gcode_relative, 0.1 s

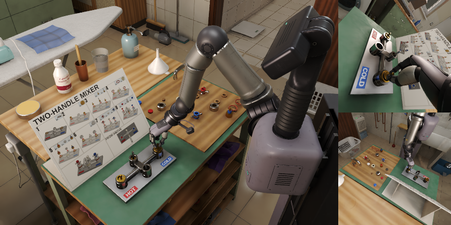R 426 -204 77, 7 3 -100, 93 37 8, 0, tips 13 31 104, 13 47 105, 5 37 58, -8 35 51. Base. Camera 302 625 1000, 7 -74 -67, -100 -9 -1

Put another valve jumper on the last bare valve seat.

G91 G1 X0.1 Y0.0 Z-1.7 A0.0 B0.0 C0.0 S0.5
